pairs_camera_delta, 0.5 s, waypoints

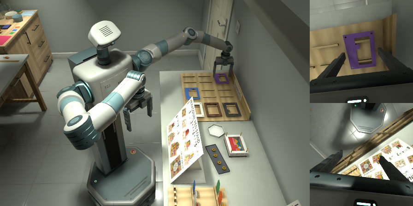R -76 91 1237, 2 75 67, 71 -48 52, 128. L 540 -223 2003, 3 74 67, 100 -2 -2, 113. Base. Camera 1227, -3 -75 -67

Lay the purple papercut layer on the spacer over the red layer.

R: position x=+0 y=+0 z=+0 rotation rx=+0.1 ry=+0.0 rz=+0.0 | L: position x=-1 y=+14 z=+9 | base forward=+0 left=+0 turn_left=+0.0
